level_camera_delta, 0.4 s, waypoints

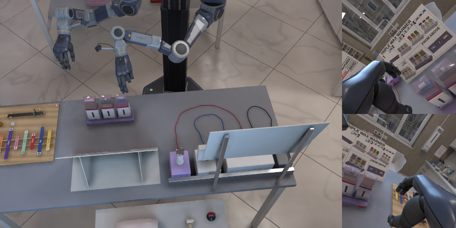R -504 1248 1137, 10 94 -32, -16 -30 -94, 57, tips 15 11 124, 24 83 126, 6 83 126, -10 41 66, -21 39 59. L -228 1271 1020, 18 96 -23, -5 24 97, 77, tips 15 -1 125, 24 -93 125, 6 -93 126, -10 -40 66, -22 -39 59. Base. Camera 1520, -1 83 56, 100 1 0

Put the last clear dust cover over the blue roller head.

R500499500500500500501t500500500i500501500m500500500l500500500 L526488523500500500501t500500500i500500500m500500500r500500500l500500500 B500500500
